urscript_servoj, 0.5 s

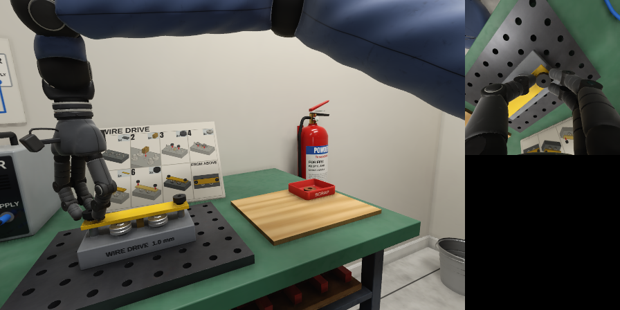R joints -37 133 39 95 -80 32 144, 753 -490 99, 0 0 -100, 95 -31 0, 23, tips 0 -23 176, 15 21 178, -15 22 178. Torso joints 479. Base. Camera 408 -115 266, 14 -97 -18, -99 -13 -6
servoj([-0.6425, 2.3279, 0.6798, 1.6563, -1.3898, 0.5618, 2.5063])
rq_move(217)
set_thumb([0.000, -0.023, 0.176])
set_index([0.015, 0.021, 0.178])
set_middle([-0.015, 0.022, 0.178])
set_torso([0.479])
set_base([0.000, 0.000, 0.0000])

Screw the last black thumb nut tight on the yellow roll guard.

servoj([-0.5877, 2.3795, 0.5619, 1.6640, -1.2954, 0.6136, 1.5599])
rq_move(193)
set_thumb([0.000, -0.031, 0.176])
set_index([0.015, 0.029, 0.178])
set_middle([-0.015, 0.029, 0.178])
set_base([0.000, 0.000, 0.0002])
